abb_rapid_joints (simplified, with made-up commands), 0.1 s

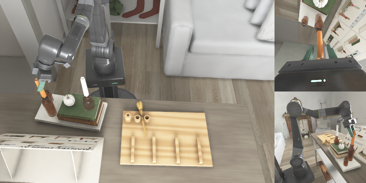R joints 16 16 71 -23 80 62, 482 -276 287, 10 -43 -90, 98 22 0, 44. Torso joints 519. Base. Camera 1216 51 1204, -57 9 -81, 12 99 2
MoveAbsJ [16.4,16.3,70.6,-22.9,80.4,62.3], v10, fine, tool0;
g_MoveTo 44.3;
Set_torso [519.1];
Set_base [0.0,0.0,0.0];

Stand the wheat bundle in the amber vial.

MoveAbsJ [15.8,15.8,69.4,-22.8,82.3,62.1], v50, fine, tool0;
